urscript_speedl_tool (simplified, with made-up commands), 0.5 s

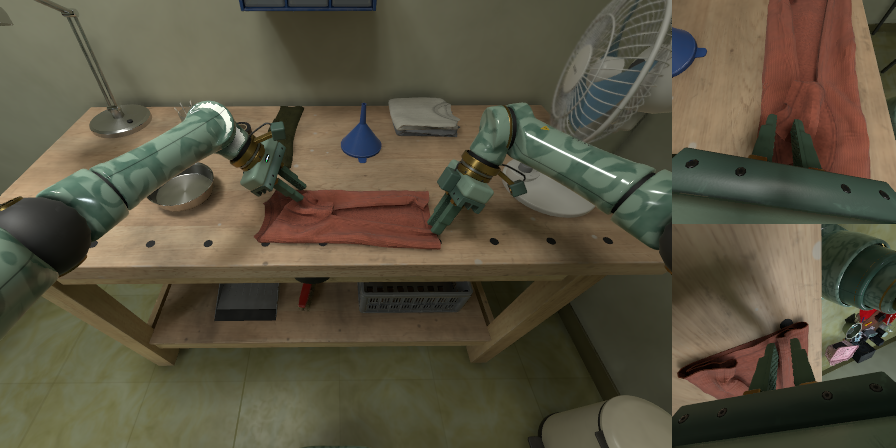R 205 463 387, -37 90 -25, 0 -27 -96, 18. L -83 450 472, 64 77 5, -16 20 -97, 20. Base. Head 0 50. Camera 1379, 0 77 64, 100 0 0

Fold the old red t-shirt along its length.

right: speedl(in_tool([-0.009, 0.003, -0.043, 0.11, 0.07, -0.26]), a=5)
right: rq_move(204)
left: speedl(in_tool([-0.004, -0.003, -0.049, -0.06, -0.10, 0.32]), a=5)
left: rq_move(202)
set_base([0.000, 0.000, 0.000])
set_head([0.00, 0.00])
